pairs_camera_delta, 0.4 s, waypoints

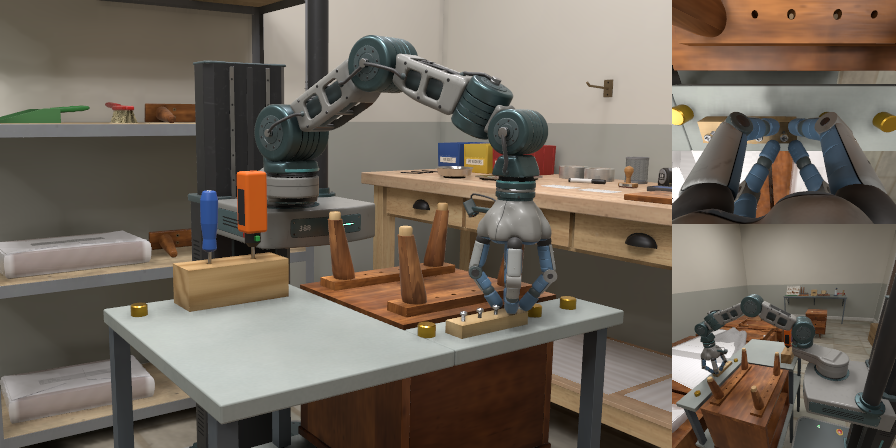R 276 118 1113, 0 99 15, 98 3 -20, 24, tips 0 -22 158, 21 0 157, 0 22 157, -21 0 157. Base. Camera 321, 0 -99 -15

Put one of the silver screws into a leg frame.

position x=+0 y=+1 z=+0 rotation rx=-0.5 ry=+0.1 rz=-0.5 grip=-11 thumb thumb_x=+0 thumb_y=+6 thumb_z=+0 index index_x=-5 index_y=+0 index_z=+0 middle middle_x=+0 middle_y=-6 middle_z=+0 ring ring_x=+5 ring_y=+0 ring_z=+0 | base forward=+0 left=+0 turn_left=+0.0
